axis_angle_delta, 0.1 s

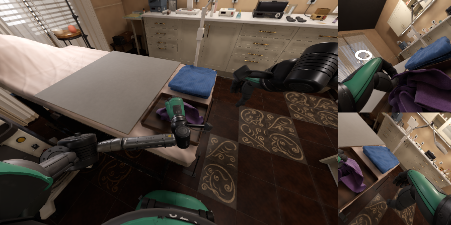R 489 -169 997, 13 1 -99, 99 9 13, 50, tips 15 15 125, 21 79 125, 4 80 125, -12 80 122, -28 82 109. L 530 57 875, 67 21 -71, -68 -21 -70, 1, tips 16 -42 122, 20 -57 124, 4 -59 124, -12 -55 122, -28 -57 109. Base. Head 10 42. Camera 140 14 1282, 63 13 -76, 17 -98 -2

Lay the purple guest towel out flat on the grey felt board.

right position: 0.0 0.0 0.0; gripper: 5.0; thumb: 0.0 0.0 0.0; index: 0.0 0.0 0.0; middle: 0.0 0.0 0.0; ring: 0.0 0.0 0.0; little: 0.0 0.1 0.0
left position: 0.1 1.5 2.2; rotation: -0.07 0.39 -0.92 3.8; gripper: 0.0; thumb: 0.0 -0.6 -0.2; index: 0.0 0.4 -0.1; middle: 0.0 0.1 0.0; ring: 0.0 0.0 0.0; little: 0.0 0.0 0.0
base: 0.0 0.0 0.0
